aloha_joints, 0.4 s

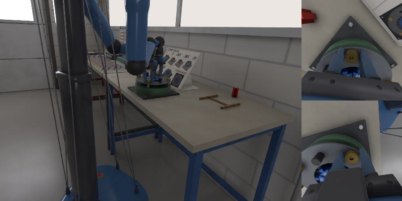R joints -29 -9 120 0 -111 146, 332 -77 104, 0 0 -100, -89 46 0, 39. L joints -25 23 79 0 -103 -145, 528 2 105, 0 0 -100, 16 -99 0, 38. Torso joints 830. Base. Camera -583 -840 402, 73 59 -34, 64 -77 4
[-0.445, 0.410, 1.380, 0.000, -1.790, -2.532, 0.41, -0.505, -0.165, 2.098, -0.003, -1.934, 2.550, 0.41, 0.830, 0.000, 0.000, 0.000]

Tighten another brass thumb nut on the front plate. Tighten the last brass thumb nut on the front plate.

[-0.445, 0.411, 1.375, 0.000, -1.787, -1.588, 0.41, -0.499, -0.162, 2.093, 0.003, -1.935, 1.600, 0.41, 0.830, 0.000, 0.000, 0.000]
